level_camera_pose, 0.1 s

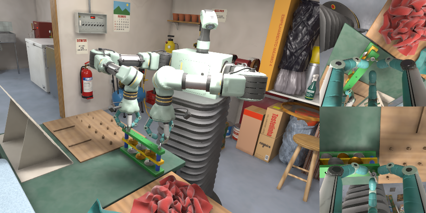R -110 476 922, -6 100 1, -23 -2 97, 26, tips 0 -21 132, 18 11 133, -18 10 132. L 36 432 766, 1 100 1, 33 0 -94, 21, tips 0 19 133, 16 -9 133, -16 -10 133. Base. Camera 1410, 3 36 93, 100 -8 0
R472619481494600501477498597026t500500500i500500500m500500500 L509608441501600501533500406021t500500500i500500500m500500500 B500500500

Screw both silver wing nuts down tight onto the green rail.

R472615481499600501477499597021t500502500i498499500m502499500 L509609441500600500542500409021
